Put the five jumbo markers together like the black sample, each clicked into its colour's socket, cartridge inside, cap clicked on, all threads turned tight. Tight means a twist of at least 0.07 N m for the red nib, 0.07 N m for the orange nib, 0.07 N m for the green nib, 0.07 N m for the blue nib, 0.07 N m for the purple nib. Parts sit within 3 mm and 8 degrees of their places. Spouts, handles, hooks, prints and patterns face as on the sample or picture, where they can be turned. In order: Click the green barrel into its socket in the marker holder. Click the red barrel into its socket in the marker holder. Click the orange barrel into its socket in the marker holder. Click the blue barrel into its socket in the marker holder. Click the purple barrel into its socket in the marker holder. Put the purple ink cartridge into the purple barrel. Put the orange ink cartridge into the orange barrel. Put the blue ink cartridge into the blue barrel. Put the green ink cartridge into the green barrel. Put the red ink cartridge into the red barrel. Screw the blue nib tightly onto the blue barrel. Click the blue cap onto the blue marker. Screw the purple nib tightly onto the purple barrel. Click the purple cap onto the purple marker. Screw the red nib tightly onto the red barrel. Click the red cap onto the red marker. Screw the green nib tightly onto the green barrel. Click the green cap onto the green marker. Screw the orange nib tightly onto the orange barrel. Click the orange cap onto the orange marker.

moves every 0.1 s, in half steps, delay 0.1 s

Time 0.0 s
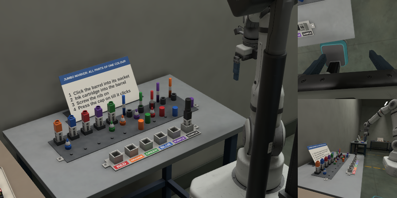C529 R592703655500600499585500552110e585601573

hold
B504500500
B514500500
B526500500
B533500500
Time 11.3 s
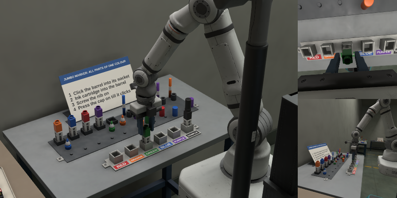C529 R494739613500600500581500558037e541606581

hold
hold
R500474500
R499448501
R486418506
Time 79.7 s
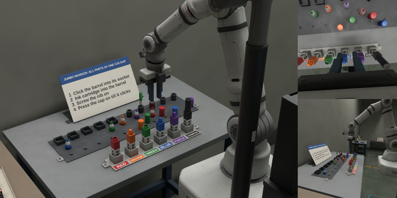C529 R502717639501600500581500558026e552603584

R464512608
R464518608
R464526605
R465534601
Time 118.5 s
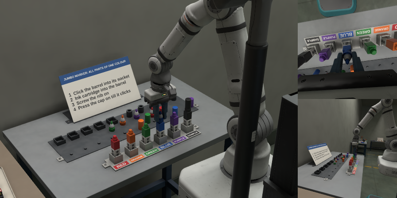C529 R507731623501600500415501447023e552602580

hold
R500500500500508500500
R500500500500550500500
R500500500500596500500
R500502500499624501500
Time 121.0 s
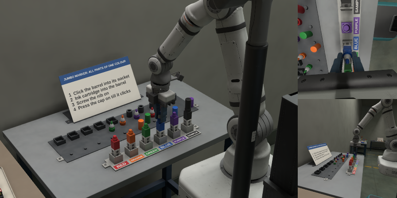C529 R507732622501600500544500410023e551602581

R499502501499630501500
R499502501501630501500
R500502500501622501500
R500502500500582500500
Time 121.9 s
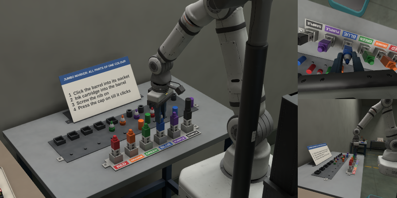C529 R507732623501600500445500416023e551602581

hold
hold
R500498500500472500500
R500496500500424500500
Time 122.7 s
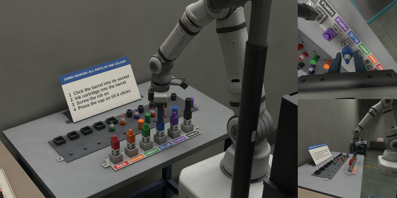C529 R507732623500600500519500402030e552602581

R500500500500370500500
R500500500500370500500
R500500500500370500500
R500500500500370500500
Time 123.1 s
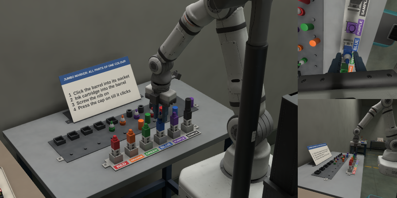C529 R507732623500600500583500444030e552602581

R500500500500370500500
R500500500501370499500
R500500500501370499500
R500500500500370500500
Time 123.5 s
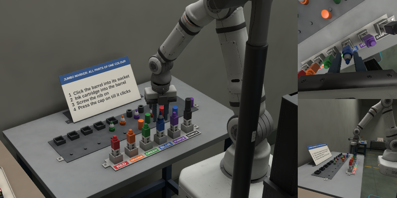C529 R507732623501600500592499540030e551602581

R500500500500370500500
R500500500500370500500
R500500500500368500500
R500498500500368500500
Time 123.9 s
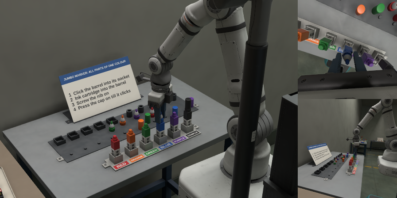C529 R507732623501600500525500597030e551602581

R500500500500370500500
R500500500500370500500
R501500499500370500500
R501498501500370500500
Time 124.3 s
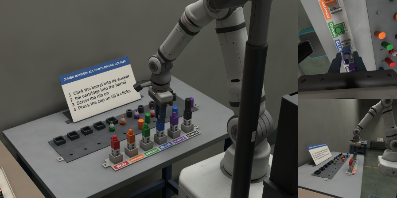C529 R507732623501600499449501586030e551602581

R500498500500370500500
R500500500501370501500
R500500500501370501500
R500500500500370500500
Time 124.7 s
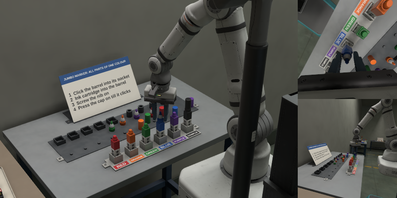C529 R507732623500600500400500503030e552602581

R500500500500396500488
R500500500500444500500
hold
hold
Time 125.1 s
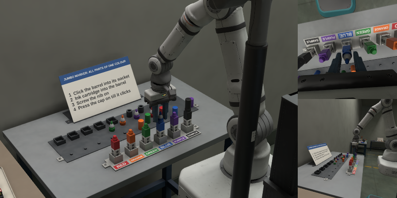C529 R507732623500600500415500447025e552602581

R500500500500500500500
hold
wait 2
R500500500500550500500
R500502500500600500500
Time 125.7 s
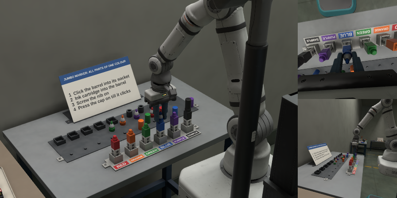C529 R507732623500600500414500448023e552602581

R500502500500628500500
R500502500500624500500
R500502500500596500500
R500502500500566500500
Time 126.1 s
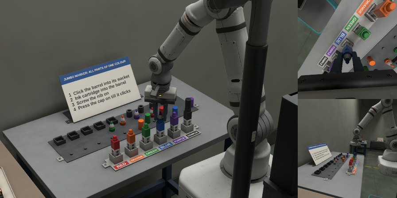C529 R507732623501600500404501529023e552602581

R500502500500548500500
R500502500500544500500
R499502499500542500500
R499502499500548500500
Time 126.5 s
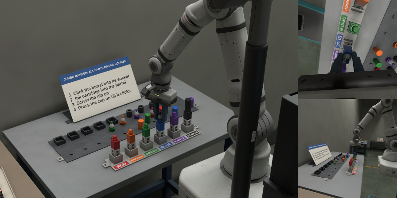C529 R508732623501600500422501562023e552602581

R500502500500576500500
R500502500499602501500
R500502500499592501500
R499502501500566500500
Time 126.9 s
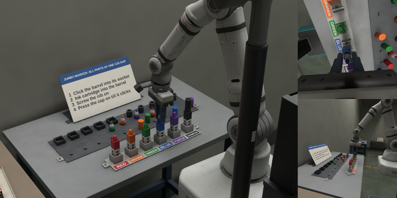C529 R508732623500600500463500593023e552602581

R497502500500548500500
R497502500500544500500
R500502500500542500500
R500502500500548500500
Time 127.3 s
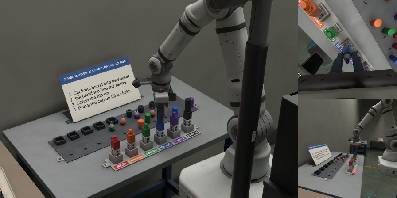C529 R507732623501600500497500600023e551602581

R500502500500576500500
R500502500500600500500
R500500500500500500500
hold
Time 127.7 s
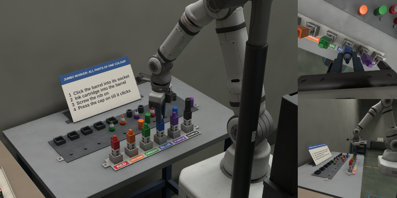C529 R508732623501600500538500592023e551602581

hold
hold
hold
R500500500500508500500
R500500500500550500500
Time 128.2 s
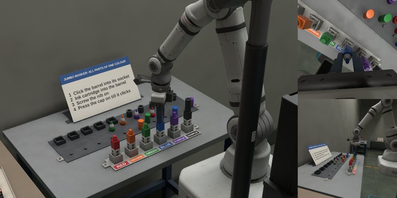C529 R508732623501600500525500597023e551602581

R500500500500588500500
R500500500500574500500
R500500500500534500500
hold
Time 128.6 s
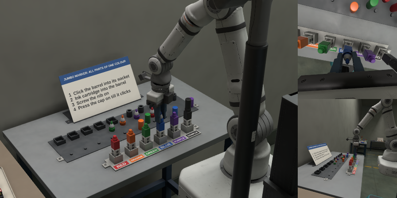C529 R507732622501600500563500578023e551602581

hold
R500500500500550500504
R500500500500592500500
R500500500500578500500
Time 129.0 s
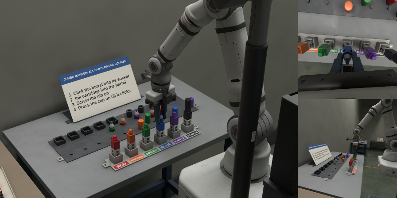C529 R507732622501600500583499556024e551602581

R500500500500536500500
hold
hold
hold
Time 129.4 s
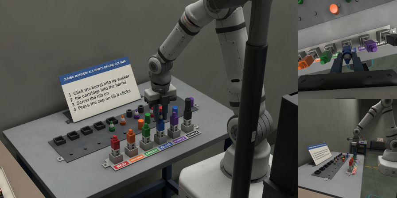C529 R507732623501600500590499543023e551602581

hold
R500500500500500500511
hold
hold
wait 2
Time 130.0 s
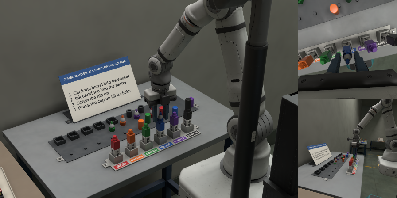C529 R507732623501600500590499543034e551602581

hold
R500476500
R501448501
R502418504500498500500
R506410514500492500500
R515430543500478500500
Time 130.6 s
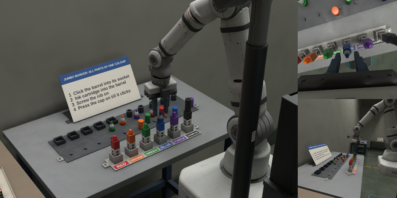C529 R508721623501600500590499543034e559599574

R526464572500464500500
R529506592500458500500
R530534595500456500500
R532550592501456499500
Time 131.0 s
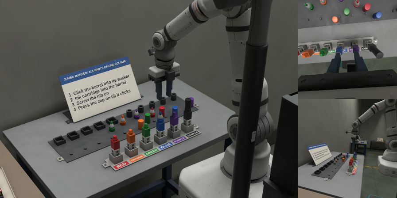C529 R512714635500600499580500561034e559600578

R531556591501456499500
R531558588501456499500
R529562586501456501500
R529566584501458501500
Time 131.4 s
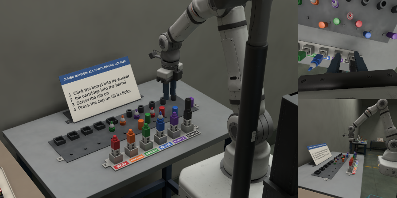C529 R518726655501600499554500584034e553607597

R526568578501462501500
R521564560501472499500
R515554540501480499500
R508540521
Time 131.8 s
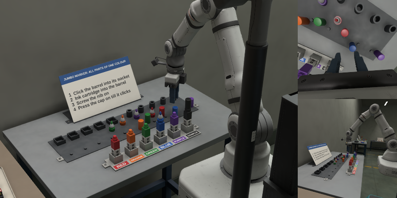C529 R523738668500600499535501594034e551614608

R502526510501494501500
R500514503
hold
hold
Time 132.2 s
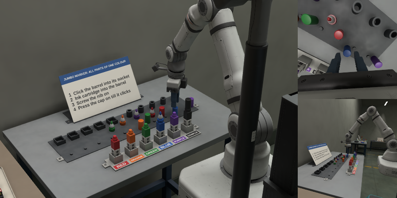C529 R524744671500600500529500596034e550617613

hold
R500512500
R501524499
R503536500
R501536501
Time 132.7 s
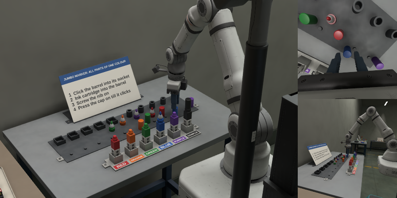C529 R524747671500600500529500596034e550618615

R500530500
R500522500
hold
R500504500
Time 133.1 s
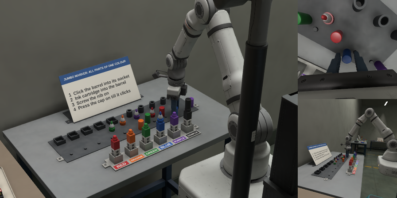C529 R524753671500600500529500596034e548621618

hold
R499500499501500499466
hold
hold
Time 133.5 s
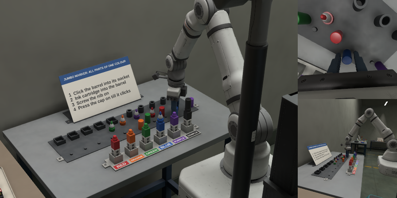C529 R524753671501600500529500596023e548621618

hold
hold
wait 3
R500474497
R498448493500498500500
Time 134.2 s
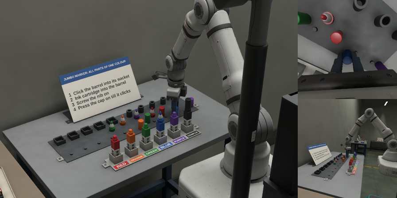C529 R524753671501600500529500596022e548621618

R492424473500488500500
R485416454499478499500
R477416436499468499500
R473424423499462501500
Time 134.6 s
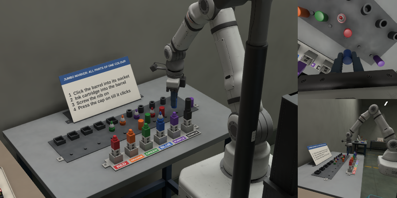C529 R521736663501600500517500599022e551611604

R472434415499458501500
R469440412500458500500
R469442409499456499500
R468446408499456499500
